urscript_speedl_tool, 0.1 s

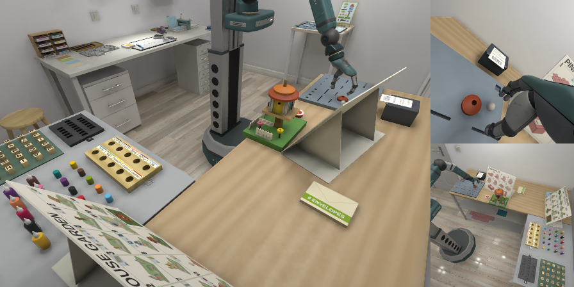R 583 471 996, -1 100 -4, 60 -2 -80, 65, tips 15 7 124, 24 87 125, 6 87 125. Base. Camera 1357, -1 62 79, 100 2 0

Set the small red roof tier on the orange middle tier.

speedl(in_tool([0.123, 0.004, 0.071, 0.06, 0.00, -0.21]), a=5)
rq_move(83)
set_thumb([0.000, 0.000, 0.000])
set_index([0.000, 0.000, 0.000])
set_middle([0.000, 0.000, 0.000])
set_base([0.000, 0.000, 0.00])
